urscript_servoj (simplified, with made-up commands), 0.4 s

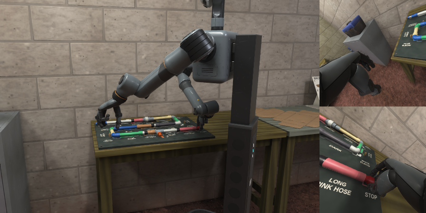R joints 61 10 -128 111 -132 110 19, 175 -163 30, 17 -16 -97, 50 -84 22, 7, tips 18 35 122, 25 69 125, 6 47 124, -14 43 56. L joints -60 82 18 128 31 -31 57, 385 456 185, 0 1 -100, -99 -14 0, 56, tips 16 -11 123, 27 -83 124, 6 -83 124, -13 -40 67. Torso joints 781. Base. Camera -360 1380 543, 46 -86 -23, -88 -47 0
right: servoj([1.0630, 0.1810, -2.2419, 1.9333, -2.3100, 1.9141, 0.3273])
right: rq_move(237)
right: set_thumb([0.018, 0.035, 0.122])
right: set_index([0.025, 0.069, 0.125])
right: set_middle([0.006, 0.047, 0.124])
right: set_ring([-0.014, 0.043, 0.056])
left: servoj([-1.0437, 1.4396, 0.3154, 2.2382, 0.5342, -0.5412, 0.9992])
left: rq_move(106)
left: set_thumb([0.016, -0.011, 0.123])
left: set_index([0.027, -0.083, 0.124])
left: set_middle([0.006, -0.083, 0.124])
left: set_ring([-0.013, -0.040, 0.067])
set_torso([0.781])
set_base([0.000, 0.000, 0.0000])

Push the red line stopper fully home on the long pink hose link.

right: servoj([1.0732, 0.1776, -2.2293, 1.9221, -2.3027, 1.9102, 0.3102])
right: rq_move(253)
right: set_thumb([0.021, 0.061, 0.111])
right: set_index([0.023, 0.049, 0.119])
right: set_middle([0.006, 0.040, 0.119])
right: set_ring([-0.013, 0.043, 0.056])
left: servoj([-1.0422, 1.4408, 0.3138, 2.2367, 0.5348, -0.5403, 0.9995])
left: rq_move(105)
left: set_middle([0.006, -0.084, 0.124])
set_base([0.000, 0.000, -0.0005])
